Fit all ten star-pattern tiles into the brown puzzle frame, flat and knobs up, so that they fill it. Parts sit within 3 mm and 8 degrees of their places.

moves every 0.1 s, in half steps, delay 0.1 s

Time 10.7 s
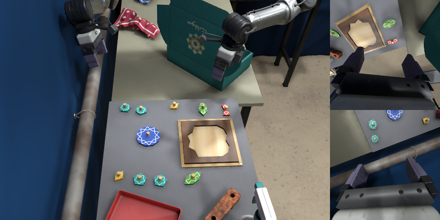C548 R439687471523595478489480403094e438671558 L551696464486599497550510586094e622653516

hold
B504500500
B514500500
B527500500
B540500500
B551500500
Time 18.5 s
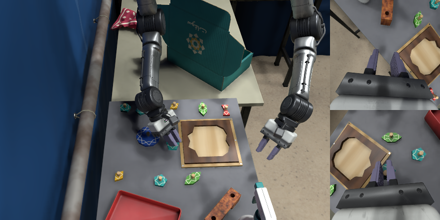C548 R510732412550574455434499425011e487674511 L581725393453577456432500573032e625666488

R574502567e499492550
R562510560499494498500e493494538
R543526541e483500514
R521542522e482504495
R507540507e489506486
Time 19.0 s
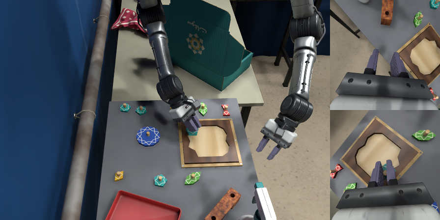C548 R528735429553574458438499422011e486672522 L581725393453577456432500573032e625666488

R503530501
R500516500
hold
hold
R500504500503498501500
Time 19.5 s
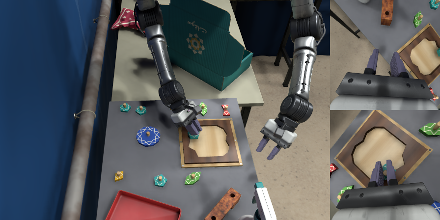C548 R529742429553574458438499422011e484673520 L581725393453577456432500573032e625666488

R502510499
R502512499
R502512499
R498512501
R496510500
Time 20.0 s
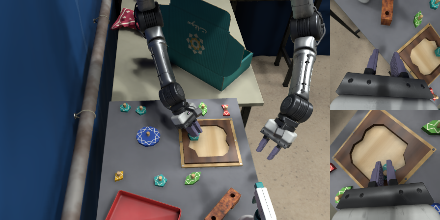C548 R529744429553574459438500421011e484673518 L581725393453577456432500573032e625666488

R497510502
R498508501
R500504500
R500502500
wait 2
R500502500500500500510
R500502500500498500507
hold
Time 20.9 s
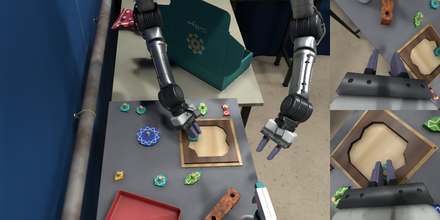C548 R529746430553574459439500421011e483673518 L581725393453577456432500573032e625666488

hold
hold
hold
R500492500
R500480500
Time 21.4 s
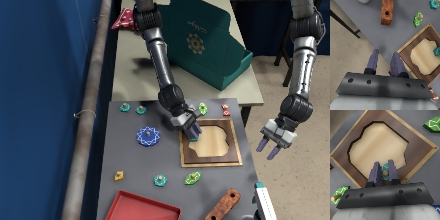C548 R529746430553574459439500421018e483674517 L581725393453577456432500573032e625666488

R498460501
R493442504501502502500
R478444514501502502513
R457466530501502502500
R432488546501504502500e451492553
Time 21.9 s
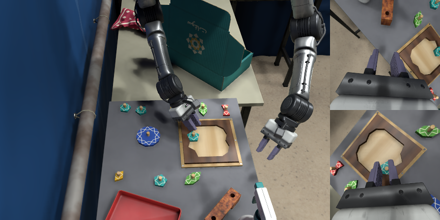C548 R526734431552575459438500421019e484672524 L581725393453577456432500573032e625666488

R416502559
R408508564501504502500
R406508565501504502500
R408508564501504502500 L500500500
R405508563502506503500
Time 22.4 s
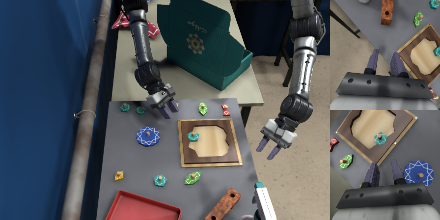C548 R503735447550576458436500423031e469668539 L581725393453577456432500573032e625666488

R406508565
R406510565501504502500e424462544
R409508561501504502500e425460539
R415508557501504502500e433460533
R433506548501502502500e447466525
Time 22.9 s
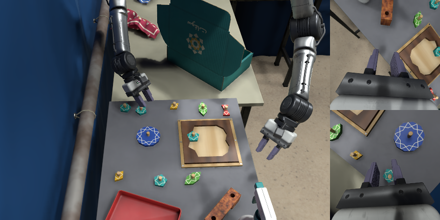C548 R479737464547577457433500426031e450659552 L581725393453577456432500573032e625666488

R452504533501502502500e462476515
R475502516
R491502508
hold
hold
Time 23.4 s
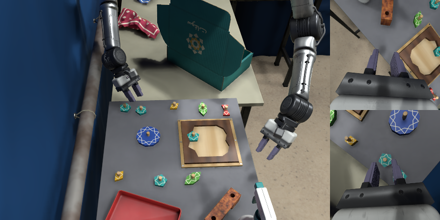C548 R470738470545578457432500427031e442653556 L581725393453577456432500573032e625666488

hold
R507510493500500500490
R514520489
R521534481
R526542478
R525536479
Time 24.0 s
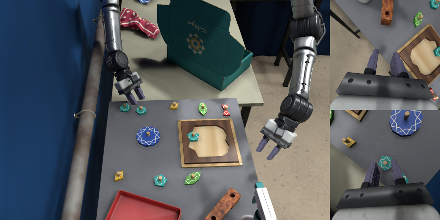C548 R472742468545578457432500427028e444656553 L581725393453577456432500573032e625666488

R517524486502500499500
R506512494
R502504499
hold
R501500502500500500478
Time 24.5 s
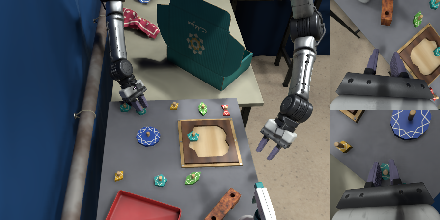C548 R476747465546578457432500427021e447660548 L581725393453577456432500573032e625666488

R500500500
hold
hold
hold
hold
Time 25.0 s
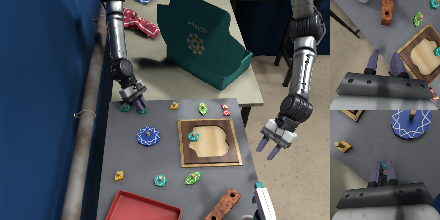C548 R476748465546578457432500427012e447660548 L581725393453577456432500573032e625666488

R500498500
R500488500
R500474500
R505454497
R515438493500498500500
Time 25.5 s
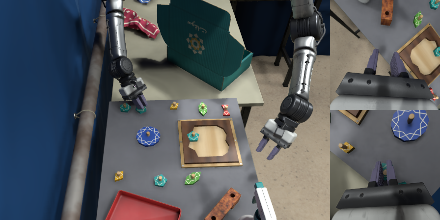C548 R476744465546578458432501427011e447659550 L581725393453577456432500573032e625666488

R539444482500496500500
R563462472500494500500
R584480460500494500500
R592492458500494500500
R595498455499492498500
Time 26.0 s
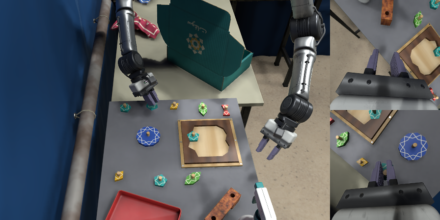C548 R491733458547578460435500424011e457661551 L581725393453577456432500573032e625666488

R595498455500492500500e561528458
R596498457500492500500e563524457
R598498456500492500500e566520455
R596498457500492500500e567516452
R593498457500494500500e564514452
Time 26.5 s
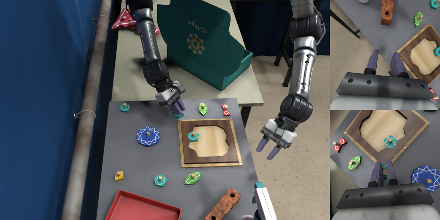C548 R516733447550578463440500420011e474668540 L581725393453577456432500573032e625666488

R585504462500494500500
R574512467
R548526479500498500500
R526540488
R506540498
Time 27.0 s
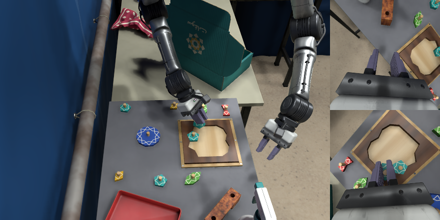C548 R535737438552578465443500418011e488670528 L581725393453577456432500573032e625666488

R500530500
R498516501
hold
hold
R500502500500498500500
R502506499
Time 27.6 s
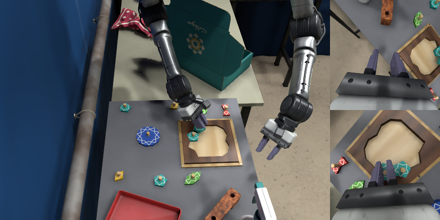C548 R535742438552578465443500418011e488671525 L581725393453577456432500573032e625666488

R501510497
R500512500
R497512502
R494510502
R496510500
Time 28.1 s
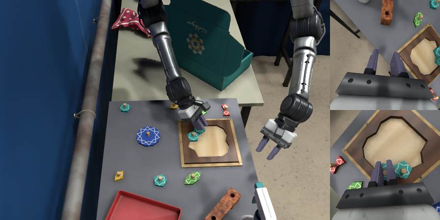C548 R535745438552578465444500417011e487672523 L581725393453577456432500573032e625666488

R497508499
R500504500
hold
hold
R500500500500500500510
R500500500500500500507
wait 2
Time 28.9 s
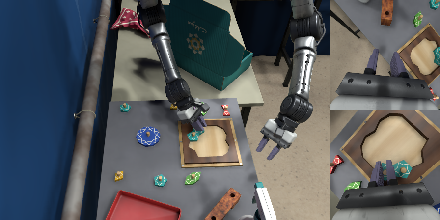C548 R534746438552578465444500417013e487672523 L581725393453577456432500573032e625666488

hold
hold
R500494500
R500484500
R498466501500502500500e500496519
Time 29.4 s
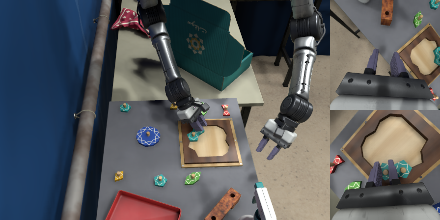C548 R534745438552578465444500417018e487672523 L581725393453577456432500573032e625666488

R497446502500506500500e501492531
R484444508500510500514e493490538
R465460516500514500500
R439482527500518500500
R418496539500524500500
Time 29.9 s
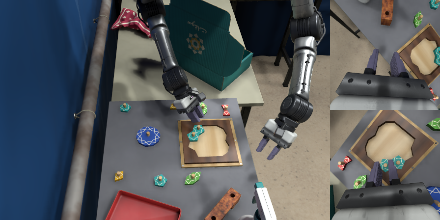C548 R529734440549578461437500422018e486670531 L581725393453577456432500573032e625666488

R408504545500530500500
R403508546500534500500e480474565
R405508545500536500500e483472559
R404506543498536501500e490470554
R407506543498536501500e495470551
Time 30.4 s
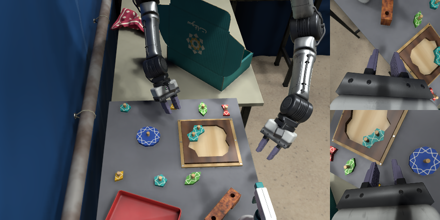C548 R507735451537578450420501441032e481663547 L581725393453577456432500573032e625666488

R407506543500538500500e496472545
R405506545500536500500
R405506545500536500500
R403506546501534502500
R404506547501534502500
